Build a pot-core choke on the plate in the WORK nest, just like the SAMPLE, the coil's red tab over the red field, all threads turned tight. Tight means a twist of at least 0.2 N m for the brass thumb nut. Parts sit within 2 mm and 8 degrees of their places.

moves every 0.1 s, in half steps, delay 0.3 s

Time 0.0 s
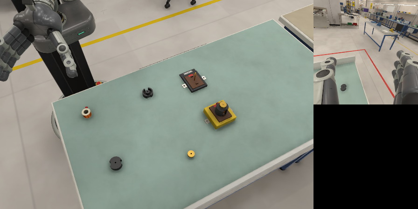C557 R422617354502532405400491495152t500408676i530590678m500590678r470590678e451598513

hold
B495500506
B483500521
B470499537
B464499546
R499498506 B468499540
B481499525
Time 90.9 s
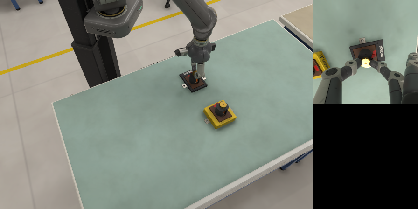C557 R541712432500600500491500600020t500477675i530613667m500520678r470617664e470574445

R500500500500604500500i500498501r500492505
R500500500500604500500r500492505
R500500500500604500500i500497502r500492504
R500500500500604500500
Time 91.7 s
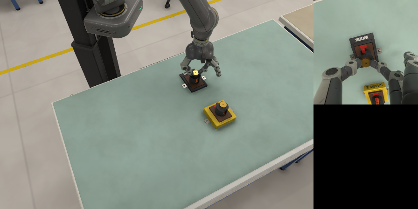C557 R541712432500600500600500506019t500477675i530605672m500520678r470598675e479570458

R500500500500604500500
R500500500500604500500i500500499
R500500500500604500500i500498501
R500500500500602500500i500496502
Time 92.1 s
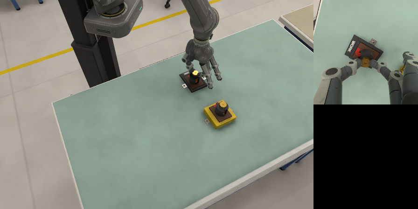C557 R541712432500600500574500432019t500477675i530604673m500520678r470594676e483569463

R500500500500602500500i500494503
R500500500500604500500
R500500500498604500500e513500522
R500500500498604500500i500497501
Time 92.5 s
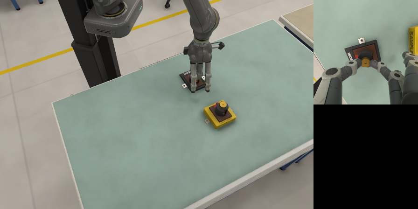C557 R541712432500600500503500400019t500477675i530602673m500520678r470594676e487569468

R500500500500604500500
R500500500500602500500
R500500500500604500500
R500500500498604500500
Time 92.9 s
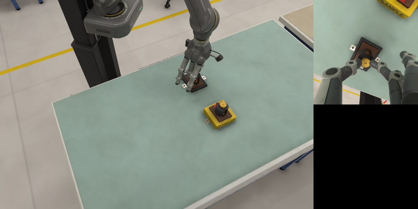C557 R541712432500600500423500436019t500477675i530596676m500520678r470594676e491569474

R500500500498602500500
R500500500500604500500
R500500500500596500500
R500500500500560500500
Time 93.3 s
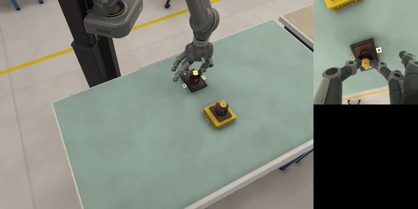C557 R541712432500600500400500501019t500477675i530596676m500520678r470594676e494569479

Re502500500
hold
hold
Rt500509497i500499500m500486496
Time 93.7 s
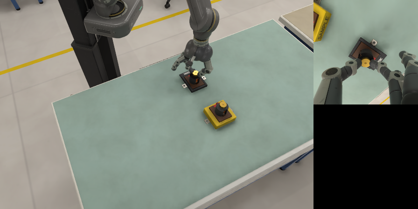C557 R541712432501600500416500555019t500477675i530596676m500520678r470594676e498571485

R500500500500496500500t500503499m500495499
R500500500500492500500t500499500i500501500m500501500
R500500500500484500500t500498500i500501500m500502500
R500500500500450500500t500497500m500503500
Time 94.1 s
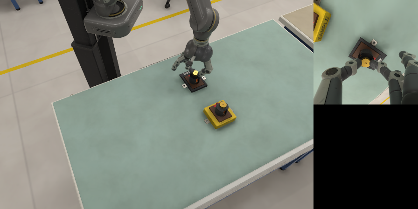C557 R541712432500600500415500553020t500477675i530595676m500521678r470594676e498570484

R500500500500414500500t500496500m500504500
R498500500500398500500t500494500i500514492m500505500r500514493
R498500500500396500500i500517491r500517491
R500500500500396500500t500498500i500516490r500521488
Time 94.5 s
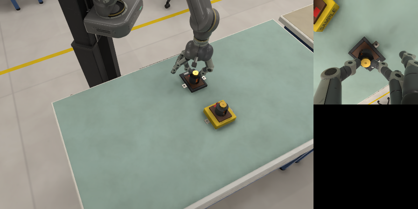C557 R541712432500600500402500519027t500474676i530596676m500524678r470594676e496570481

R502500500500396500500i500516489r500517488
R500498500500396500500i500512490r500513490e477498468
R500498500500396500500i500509492r500506495
R500500498502396500500i500504497
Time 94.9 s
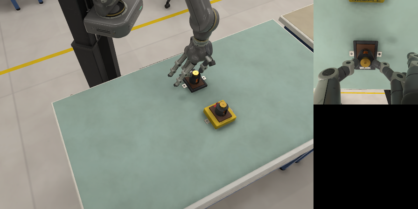C557 R541712432500600500413500450035t500470676i530612667m500528678r470614666e493569477

R500500500502396500500r500504496
R500500500500396500500
R498500500500396500500r500502498
R498500502500396500500
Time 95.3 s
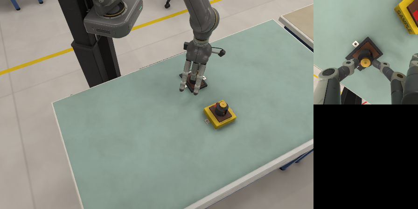C557 R541712432500600500476500403035t500470676i530621660m500528678r470623659e488569471

R500500500500396500500
R500500500500398502500r500504496
R500500500500396502500r500504496
R500500500502396500500
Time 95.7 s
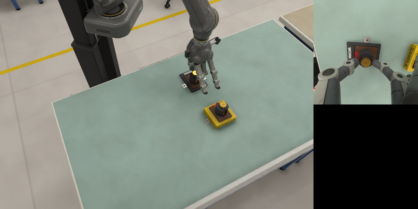C557 R541712432500600500554499416035t500470676i530624657m500528678r470622660e485569466

R500500498502396500500e479506468
R500500498500396500500
R500500500500396500500
R500500502500396500500
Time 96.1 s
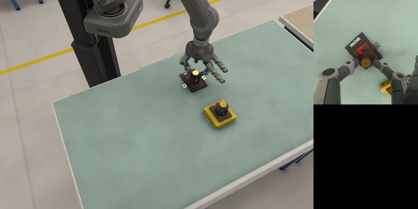C557 R541712432500600500598500480035t500470676i530625657m500528678r470622660e481569461

R500500500500398500500
R500500500500398500500
R500500500500396500500
R500500500500396500500e478514466
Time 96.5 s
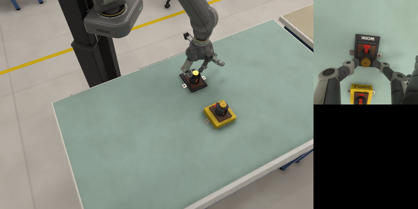C557 R541712432500600500576500565035t500470676i530625657m500528678r470622660e476571453

R500500500500396500500
R500502498500396500500
R500500500500404500500
R500500500500442500500
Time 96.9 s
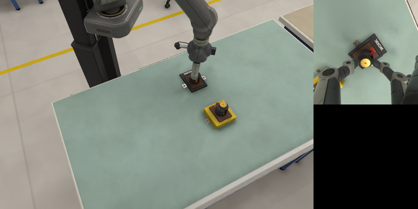C557 R541712432500600500516500599035t500470676i530625657m500528678r470622660e473573448

R500500500500482500500
hold
hold
Rt500504500m500495500r500503497
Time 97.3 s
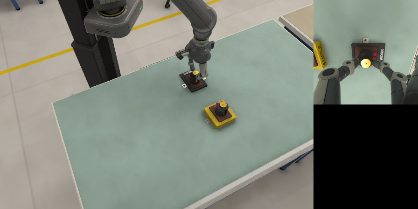C557 R541712432500600500460500592035t500470676i530625657m500528678r470622660e469575443

Rt500512500m500488500
Rt500509500m500492500
R500500500500502500500t500504499i500499501m500494498r500503498
R500500500500508500500t500506497i500493506m500488495r500499500
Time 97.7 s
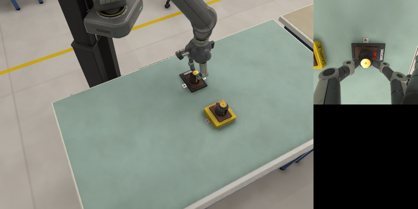C557 R541712432500600500461500592031t500472676i530625657m500526678r470621660e469575443

R500502500500522500500t500510495m500481491r500495504
R500500500500554500500t500511496i500492506m500482493r500492506
R500498500500588500500t500512496i500492506m500481493r500492506
R500498500500602500500i500492506r500492506
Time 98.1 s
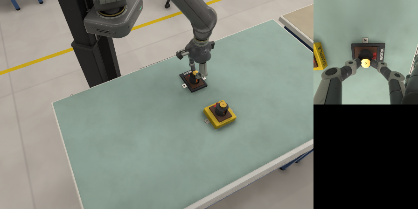C557 R541712432500600500468500595021t500477675i530620661m500521678r470620661e470575444

R500500500500604500500i500492505r500492505
R500500500500604500500i500492505r500492505
R500498500500604500500i500492505r500492505
R500498500500604500500i500492505r500492505
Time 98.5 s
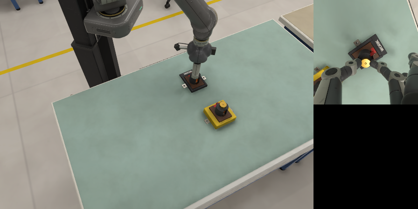C557 R541712432500600500530500595020t500477675i530612667m500520678r470612667e473573448

R500500500500604500500i500492505r500492504
R500500500500604500500e514494519
R498498500500602500500
R498500498500604500500i500499500r500496501
